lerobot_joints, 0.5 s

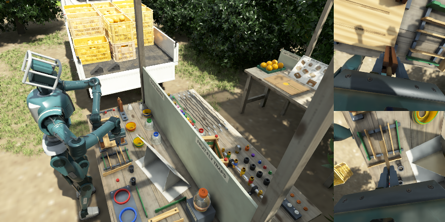R joints 108 72 -115 117 -89 81 -47, 386 -332 213, -1 0 -100, 100 0 -1, 5. L joints 93 -12 -115 97 -90 64 -73, 287 -115 112, 0 0 -100, -1 -100 0, 30. Torso joints 491. Base. Camera 268 -1409 1297, 33 72 -61, 91 -41 0
{"right_j1.pos": 107.6, "right_j2.pos": 72.5, "right_j3.pos": -115.0, "right_j4.pos": 116.8, "right_j5.pos": -88.7, "right_j6.pos": 80.7, "right_j7.pos": -46.8, "right_grip.pos": 4, "left_j1.pos": 92.7, "left_j2.pos": -11.7, "left_j3.pos": -115.3, "left_j4.pos": 96.6, "left_j5.pos": -90.4, "left_j6.pos": 63.9, "left_j7.pos": -72.5, "left_grip.pos": 27, "t1.pos": 490.9, "forward.pos": 0.0, "left.pos": 0.0, "turn_left.pos": 0.0}

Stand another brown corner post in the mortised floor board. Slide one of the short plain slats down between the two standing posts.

{"right_j1.pos": 107.6, "right_j2.pos": 72.5, "right_j3.pos": -115.0, "right_j4.pos": 116.8, "right_j5.pos": -88.7, "right_j6.pos": 80.7, "right_j7.pos": -46.9, "right_grip.pos": 0, "left_j1.pos": 91.8, "left_j2.pos": -11.9, "left_j3.pos": -116.2, "left_j4.pos": 96.1, "left_j5.pos": -91.2, "left_j6.pos": 63.2, "left_j7.pos": -72.4, "left_grip.pos": 0, "t1.pos": 490.9, "forward.pos": 0.0, "left.pos": 0.1, "turn_left.pos": 0.0}
